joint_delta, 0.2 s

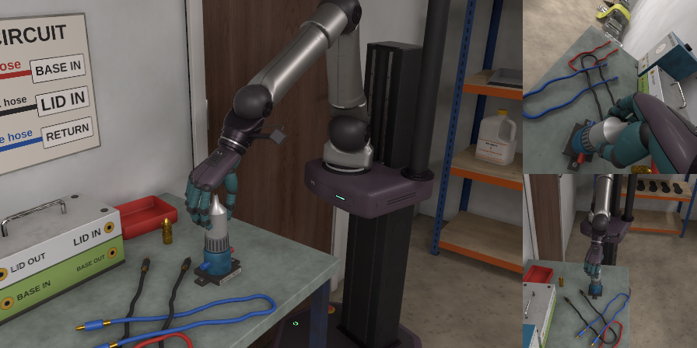R joints -28 23 -9 94 -6 28 15, 583 197 127, -2 0 -100, 98 17 -2, 34, tips 16 23 124, 21 72 126, 3 72 125, -12 66 122, -28 68 109. Torso joints 614. Base. Camera 1002 992 582, -51 -78 -37, -84 55 0

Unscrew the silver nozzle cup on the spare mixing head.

R751517745485668513070486t499526492i499483496m501490497r500501500l500500500 B500500500
